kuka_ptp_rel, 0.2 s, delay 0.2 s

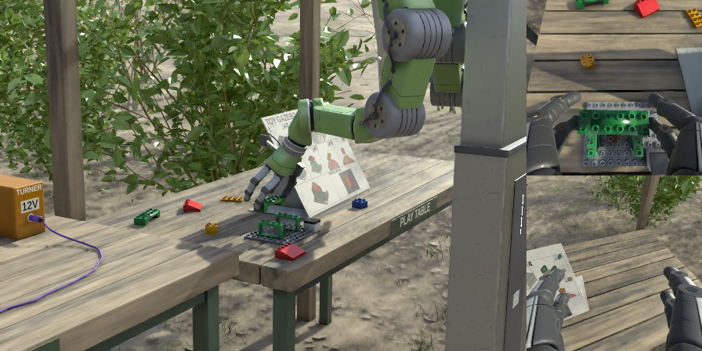R joints 77 -13 45 89 77 -104 75, 353 -618 339, 77 -26 -58, -31 -95 1, 126, tips 18 -74 147, 18 74 147, -18 74 147, -18 -74 147. L joints -28 -39 47 82 5 -72 139, 436 75 97, 52 -2 -86, -4 -100 -1, 88, tips 18 52 146, 18 -52 146, -18 -54 146, -18 54 146. Torso joints 778. Base. Camera -629 1782 585, 52 -83 -21, -85 -53 0

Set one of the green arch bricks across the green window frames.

L: PTP_REL {A1 -0.12, A2 0.08, A3 -0.08, A4 -0.22, A5 0.03, A6 -0.02, A7 0.45}
L: GRIP(88.9)
L: SET_middle({middle_x 0.0, middle_y 0.9, middle_z 0.9})
